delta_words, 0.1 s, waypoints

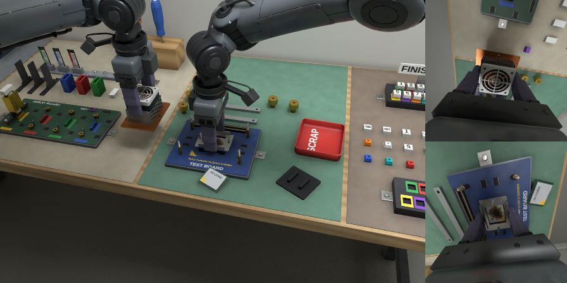R -29 570 644, 0 100 0, -27 0 -96, 53. L -183 491 688, 0 100 0, 28 0 96, 68. Base. Camera 608, -4 67 74, 100 6 0

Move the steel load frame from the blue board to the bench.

R up 11 close 10 L near 1 tipaway 0 close 7
